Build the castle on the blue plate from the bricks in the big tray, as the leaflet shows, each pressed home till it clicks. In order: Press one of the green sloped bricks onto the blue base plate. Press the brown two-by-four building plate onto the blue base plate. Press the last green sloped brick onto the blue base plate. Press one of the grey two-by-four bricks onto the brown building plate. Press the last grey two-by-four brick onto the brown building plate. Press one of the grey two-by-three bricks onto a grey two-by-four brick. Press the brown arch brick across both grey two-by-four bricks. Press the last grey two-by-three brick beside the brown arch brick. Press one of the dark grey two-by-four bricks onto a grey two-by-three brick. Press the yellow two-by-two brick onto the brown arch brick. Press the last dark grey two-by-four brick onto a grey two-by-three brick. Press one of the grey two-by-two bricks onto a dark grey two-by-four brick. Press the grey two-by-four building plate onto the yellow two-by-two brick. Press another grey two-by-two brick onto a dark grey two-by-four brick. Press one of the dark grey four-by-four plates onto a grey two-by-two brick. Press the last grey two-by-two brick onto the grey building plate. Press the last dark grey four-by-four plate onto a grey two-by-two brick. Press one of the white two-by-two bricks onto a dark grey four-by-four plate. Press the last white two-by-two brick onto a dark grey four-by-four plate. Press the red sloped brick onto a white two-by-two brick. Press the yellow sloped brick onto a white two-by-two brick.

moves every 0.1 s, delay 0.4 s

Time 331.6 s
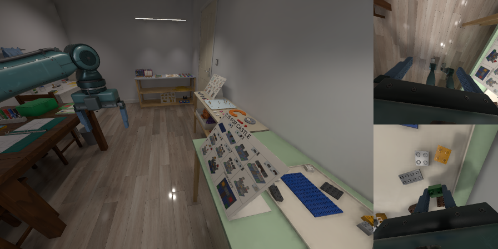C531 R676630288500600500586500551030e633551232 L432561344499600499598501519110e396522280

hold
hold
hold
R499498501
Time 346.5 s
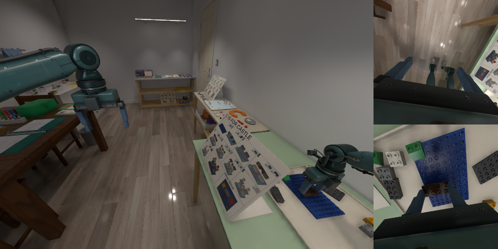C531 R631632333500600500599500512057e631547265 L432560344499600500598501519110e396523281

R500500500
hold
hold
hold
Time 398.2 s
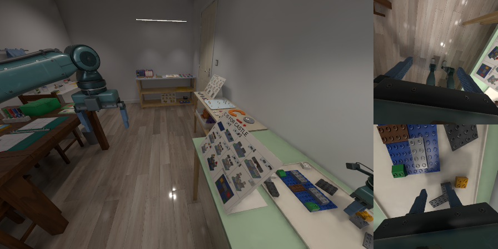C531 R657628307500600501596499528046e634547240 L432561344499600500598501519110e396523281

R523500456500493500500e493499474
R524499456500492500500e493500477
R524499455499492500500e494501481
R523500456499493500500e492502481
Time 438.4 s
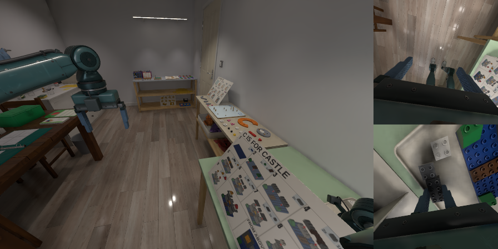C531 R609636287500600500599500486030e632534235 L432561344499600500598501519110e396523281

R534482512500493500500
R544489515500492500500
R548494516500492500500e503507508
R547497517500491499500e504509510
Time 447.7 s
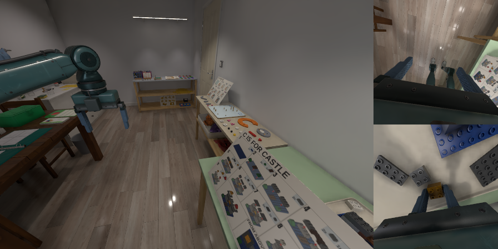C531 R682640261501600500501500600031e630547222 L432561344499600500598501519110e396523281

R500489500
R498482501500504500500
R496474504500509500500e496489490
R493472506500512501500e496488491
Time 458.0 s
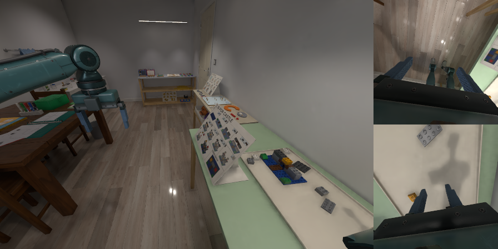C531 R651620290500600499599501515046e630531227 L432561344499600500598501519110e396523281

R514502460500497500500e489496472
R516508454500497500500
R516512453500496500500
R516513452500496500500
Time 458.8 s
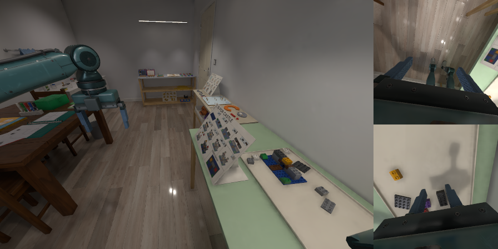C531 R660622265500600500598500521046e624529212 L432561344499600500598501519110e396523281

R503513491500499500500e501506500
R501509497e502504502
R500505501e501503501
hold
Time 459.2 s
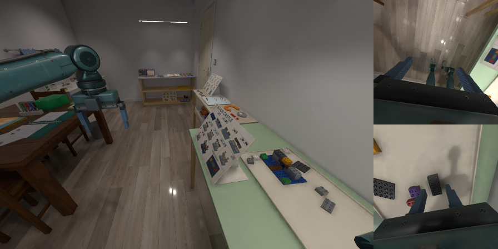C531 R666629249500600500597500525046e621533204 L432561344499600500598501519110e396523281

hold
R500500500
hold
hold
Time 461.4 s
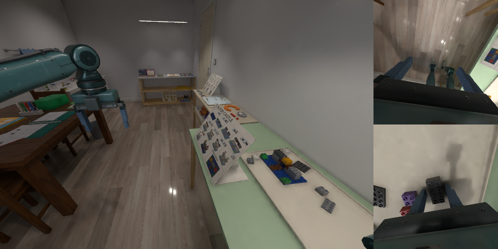C531 R665639248500600500597500525046e623538207 L432560344499600500598501519110e396523281

R500500500500500500460
R500500500500500500460
R500500500500500500464
hold
hold
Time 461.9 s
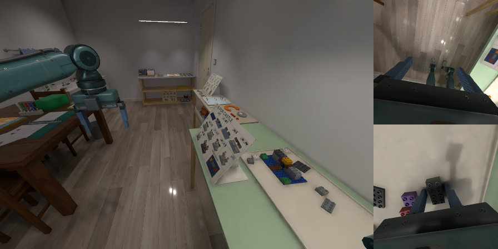C531 R665640248500600500597500525036e623538207 L432560344499600500598501519110e396523281

R500496500
R500489500
R500481502
R499472506500501501500e496488496
R496469514e496487497
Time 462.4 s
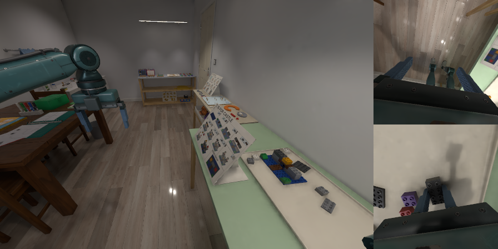C531 R665640248500600500597500525030e623538207 L432560344499600500598501519110e396523281

R493472524500501500500
R491480535500501500500
R490488544500501500500
R488495548500502500500e513501525
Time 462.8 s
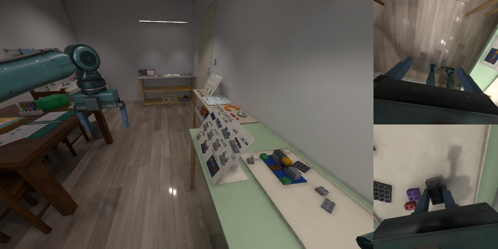C531 R664630250500600500597500524030e621532205 L432561344499600500598501519110e396523281

R488498549500502500500e514506528
R488498549e513507529
R488498548501501500500e512507531
R488499548501502500500e511509532
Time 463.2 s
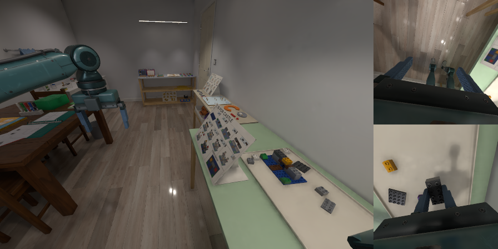C531 R661622264500600500597500523030e624529211 L432561344499600500598501519110e396523281

R488499548500502500500e510511535
R487499549500502500500
R488499548
R488498548501501500500
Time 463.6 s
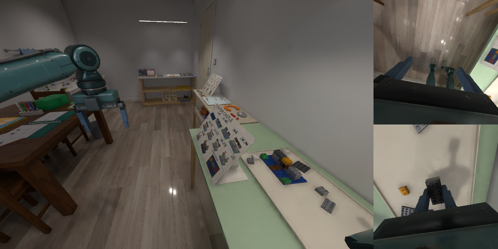C531 R655621286500600500598500521030e630532224 L432561344499600500598501519110e396523281

R488498548501502500500
R488499548
R488499548500501499500
R488498548500502499500
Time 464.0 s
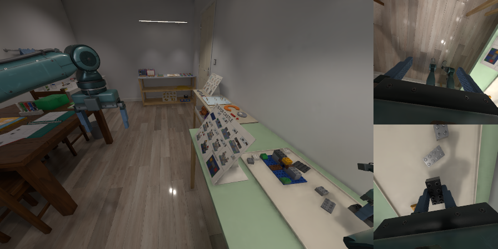C531 R649620310500600500598501518030e634538244 L432561344499600500598501519110e396523281

R488498548
R488500548500501500500
R488502545500502500500
R490505538e483509538
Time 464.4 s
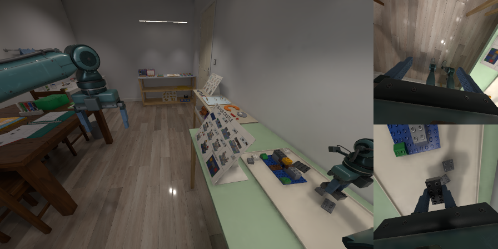C531 R644620329500600500599500516030e633543258 L432561344499600500598501519110e396523281

R494509526
R497510515
R499511505
R500508501
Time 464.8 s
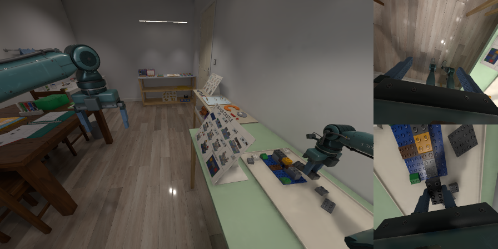C531 R638620350499600499599501513030e627550277 L432561344499600500598501519110e396523281

hold
hold
R500500500
hold
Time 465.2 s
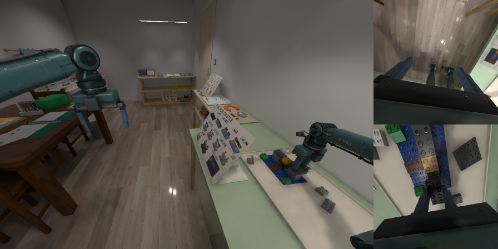C531 R636625357500600500599500513030e622553286 L432561344499600500598501519110e396523281

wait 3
R500502505
R500505510
R500506509
R500504504
R500503501
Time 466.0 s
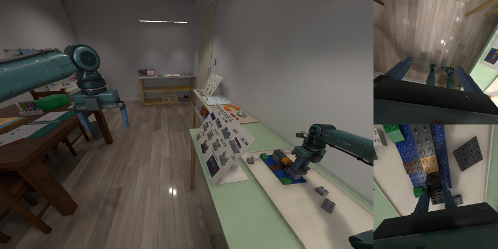C531 R636625357500600500599500513030e622553286 L432561344499600500598501519110e396523281

R500503500
hold
hold
hold
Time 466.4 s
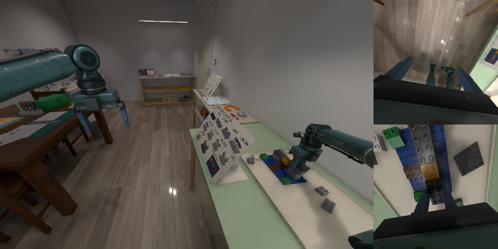C531 R636627361499600500599501513030e619555289 L432561344499600500598501519110e396523281

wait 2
R500505500
R500510500
R500513500
R500516500
hold
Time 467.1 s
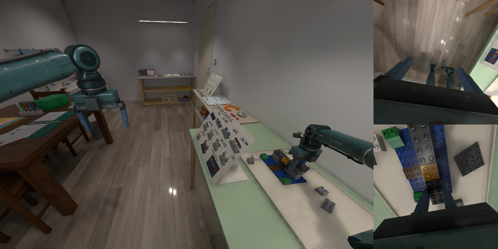C531 R636628361500600500599500513030e619555290 L432561344499600500598501519110e396523281

R500512500
R500507500499500500500
R500502500
R500501500
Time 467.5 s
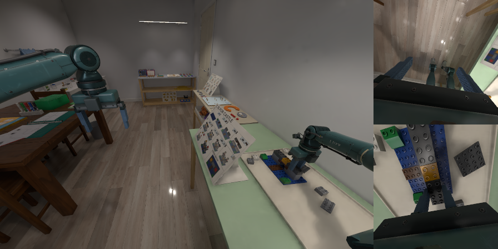C531 R637629361500600501599500513030e619556291 L432561345500600500598500519110e397523282

hold
hold
hold
R500501500499500500516
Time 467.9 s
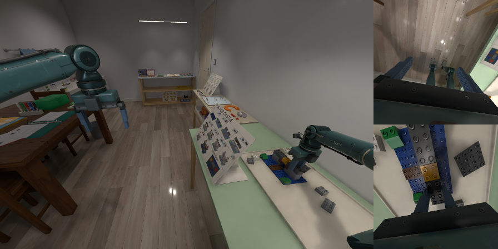C531 R636629361500600500599500513030e619555290 L432561344499600500598501519110e396523281

hold
hold
hold
R500497499
R500495499500501500500
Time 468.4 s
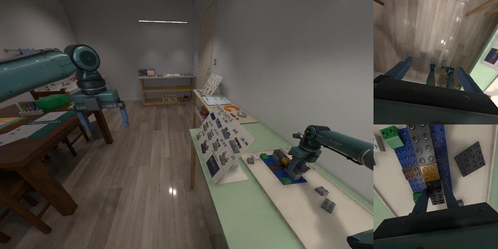C531 R636629361500600500599500513041e619555290 L432560344499600500598501519110e396523281

R503489494501502500500
R505481486501503500500
R509480474500505500500
R513486463500506500500
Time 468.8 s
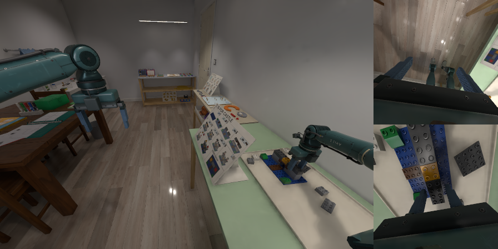C531 R636628360500600500599500512046e619555290 L432561344499600500598501519110e396523281

R516493455500508500500
R518498452500509500500
R518500451499508501500
R517501451499508501500
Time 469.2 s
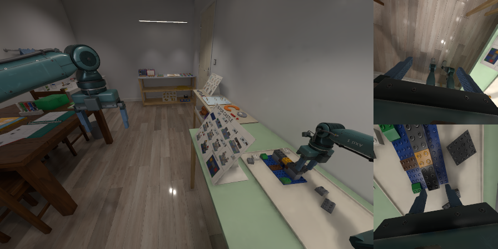C531 R639621352500600500600500506046e625551282 L432561344499600500598501519110e396523281

R517502451500508500500
R517501451500508500500e503485460
R517500452500508501500e500487461
R517501452500509501500e498487464
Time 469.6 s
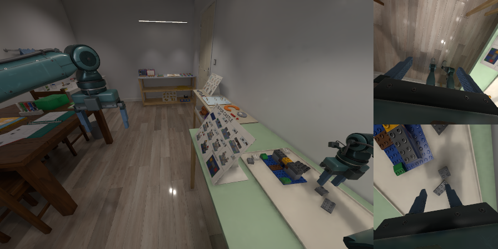C531 R647620331500600500600500494046e632545262 L432561344500600500598501519110e396523281

R517502451499509500500e496488466
R517501452499508500500e495490469
R517501452500508500500e493489469
R518501452500508500500e492491470
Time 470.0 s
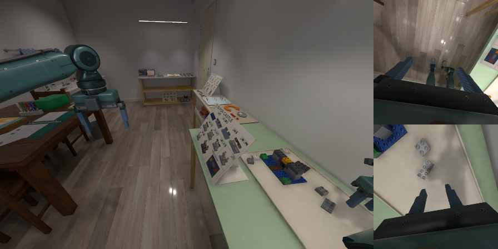C531 R656621306500600501598500479046e633536240 L432561344499600500598501519110e396523281

R518501450500508500500e492495472
R517501451500508500500
R517501451499508500500
R517501451499509500500
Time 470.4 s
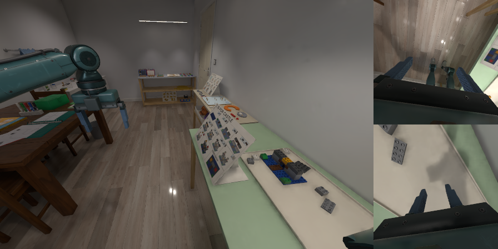C531 R663621287500600500595500468046e631533230 L432561344499600500598501519110e396523281

R517501452500509500500e491502478
R517501452500508500500e491505479
R517502451500508500500e492506482
R518502451500508500500e492507484
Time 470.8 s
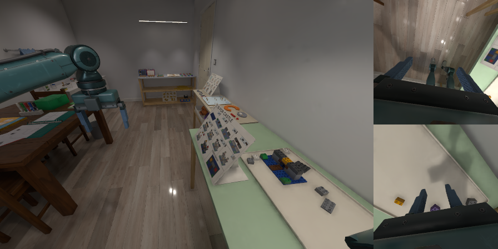C531 R671621265500600500590500456046e627530218 L432561344499600500598501519110e396523281

R517505454500508500500e495510488
R516511455499508500500e497513492
R512516465499506500500e499517495
R507520480499503500500e501516500
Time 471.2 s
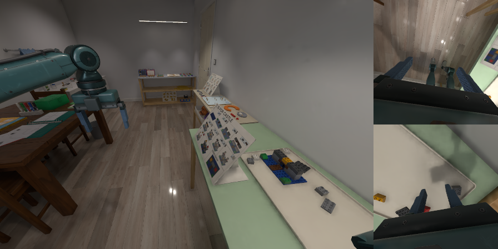C531 R679622244500600501584500445046e623532208 L432561344499600500598501519110e396523281

R503519491500502499500
R501513498
R500507499
R500504500
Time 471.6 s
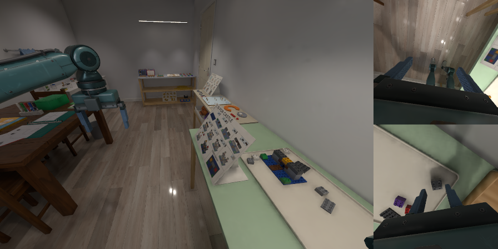C531 R685628227500600500577501437046e622538204 L432561344499600500598501519110e396523281

hold
hold
hold
hold
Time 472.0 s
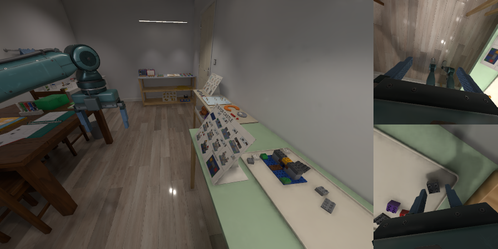C531 R685633226500600501577500436046e622542205 L432561344499600500598501519110e396523281

R497503502499502501500
R495507503499503501500
R496509503
R499510501500501500500
R500510500
R500509500
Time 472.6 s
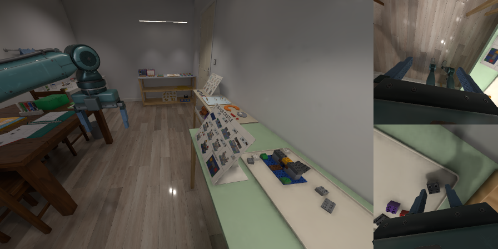C531 R684634226500600500575500434046e623542205 L432561344499600500598501519110e396523281

R500506500
R500503500
hold
hold
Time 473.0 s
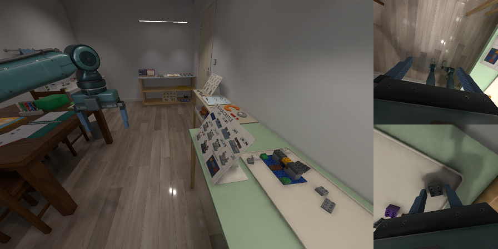C531 R684638227500600500574500433046e623544206 L432561344499600500598501519110e396523281

hold
R500500500500500500460
R500500500500500500460
R500500500500500500460
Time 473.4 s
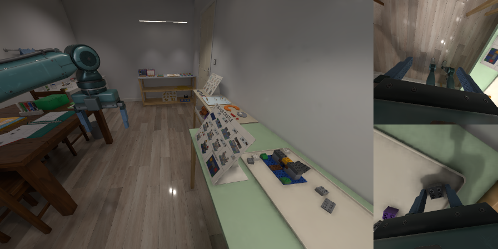C531 R684640227500600500574500433046e623545206 L432561344499600500598501519110e396523281

R500500500500500500466
hold
hold
R500497500
R500492500
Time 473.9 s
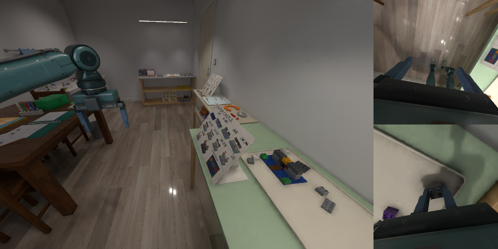C531 R684640227500600500574500433031e623545206 L432561344499600500598501519110e396523281

R500490500
R500493500
R500497500
hold
hold
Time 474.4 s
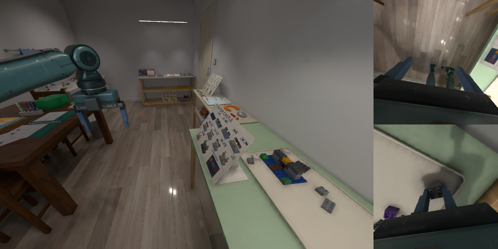C531 R684638227500600500574500433030e623544206 L432561344499600500598501519110e396523281

B501500500
B507500500
B519501500
R500499501 B532501499
B543501499
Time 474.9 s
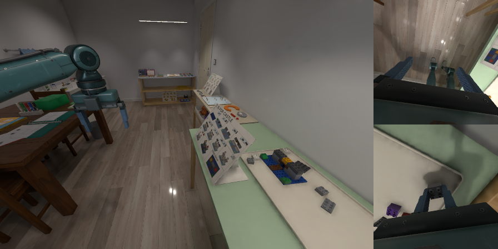C531 R684636227499600500574500433030e623543206 L432561344499600500598501519110e396523281

B552502499
B558502499
B560502498
B560502498
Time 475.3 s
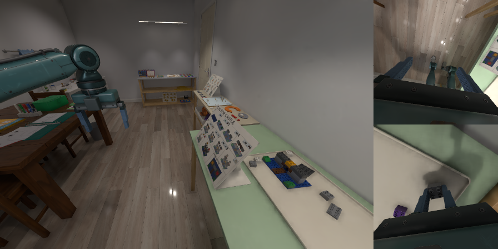C531 R684636227499600500574500433030e623543206 L432560345499600500598501519110e396523281

B557502499
B550502499
B541502499
B530501499
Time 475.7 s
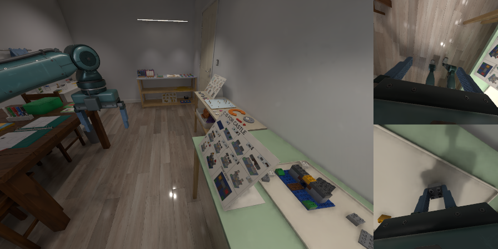C531 R684636227500600499574500433030e623542206 L432561344499600500598501519110e396523281

B518501500
hold
hold
hold
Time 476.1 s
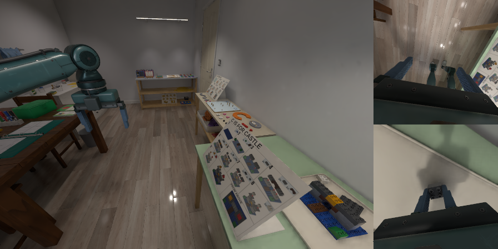C531 R684636226500600499575500433030e623542205 L432561344499600499598501519110e396523280

hold
hold
hold
hold
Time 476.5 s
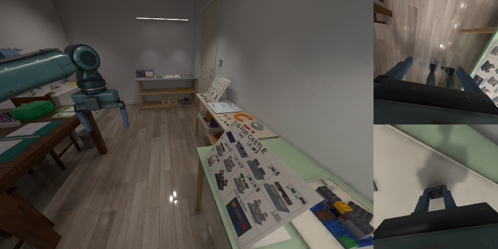C531 R684636227500600499574500433030e623542206 L432561344499600500598501519110e396523281

R500493501
R499484502500501500500
R497476506501503500500
R494472513501505500500
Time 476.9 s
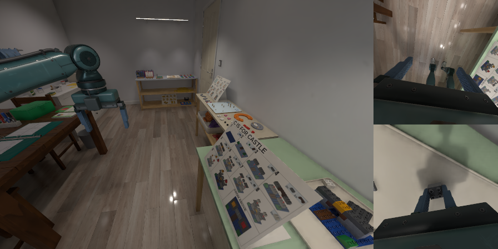C531 R684636227500600500574500433030e623543206 L432560344499600500598501519110e396523281

R489473523500507500500
R485478533500509500500
R482485540500511500500e501481509
R480492544501512500500e503487511
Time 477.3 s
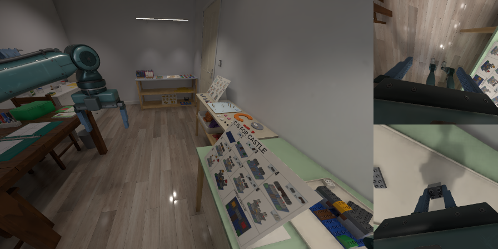C531 R682626230500600500572500430030e622535205 L432561344499600500598501519110e396523281

R480495545501512500500e505488515
R479496545500512501500e507490519
R479496545500512501500
R480496544501512500500
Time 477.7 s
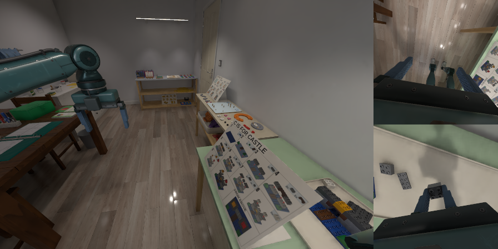C531 R675619246500600500559500420030e622526208 L432561344499600500598501519110e396523281

R480496544501512500500
R479496545500512500500e507497522
R479496545500512500500e508502522
R479496545501512500500
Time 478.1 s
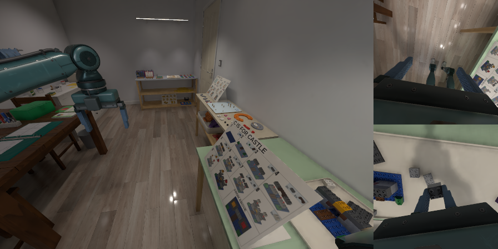C531 R666617264500600500546500411030e624522215 L432561344499600500598501519110e396523281

R480498543501511501500
R482501539500510501500
R487505530500508500500
R491509520500506500500
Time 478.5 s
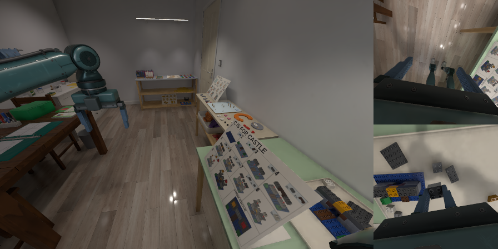C531 R657615284500600500529500404030e627521225 L432561344499600500598501519110e396523281

R496510509
R499510502
R500506500
hold
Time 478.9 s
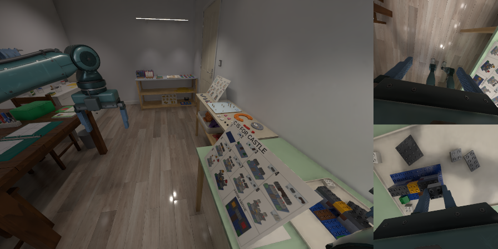C531 R650617299500600500515500401030e630523236 L432561344499600500598501519110e396523281

hold
hold
hold
hold
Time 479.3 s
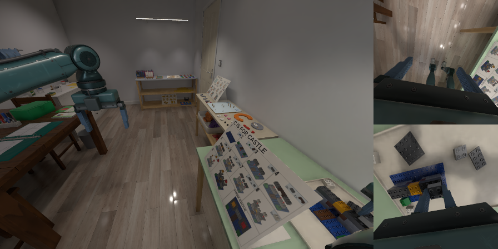C531 R649620300500600500514500401030e631525239 L432561344499600500598501519110e396523281

hold
hold
hold
R500500499
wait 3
R501503498
R502506497
R502506498500501501500
R501505499
R501503499
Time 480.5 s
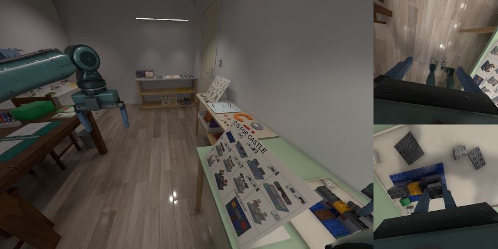C531 R649620300500600500514500401030e631525239 L432561344499600500598501519110e396523281

R500503500
hold
hold
hold
